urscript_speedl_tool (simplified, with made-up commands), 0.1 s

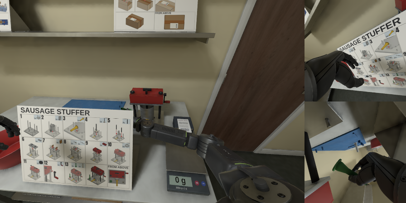R -166 423 507, -34 -30 89, -87 45 -18, 4, tips 14 27 104, 14 50 105, 6 38 53, -8 36 47, -18 35 43. L -431 274 192, 0 100 -1, 43 -1 -90, 36, tips 13 -15 104, 20 -64 106, 5 -64 105, -8 -34 55, -18 -33 50. Base. Head -25 35. Camera 596, 0 57 82, 100 0 0

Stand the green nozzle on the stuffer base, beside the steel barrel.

right: speedl(in_tool([0.017, -0.016, 0.005, 0.19, 0.50, 0.45]), a=5)
right: rq_move(255)
right: set_thumb([0.000, 0.000, 0.000])
right: set_index([0.000, 0.000, 0.000])
right: set_middle([0.000, 0.000, 0.000])
right: set_ring([0.000, 0.000, 0.000])
right: set_little([0.000, 0.000, 0.000])
left: speedl(in_tool([0.000, 0.000, 0.000, 0.00, 0.00, 0.00]), a=5)
left: rq_move(139)
left: set_thumb([0.000, 0.000, 0.000])
left: set_index([0.000, 0.000, 0.000])
left: set_middle([0.000, 0.000, 0.000])
left: set_ring([0.000, 0.000, 0.000])
left: set_little([0.000, 0.000, 0.000])
set_base([0.000, 0.000, 0.00])
set_head([0.00, 0.00])
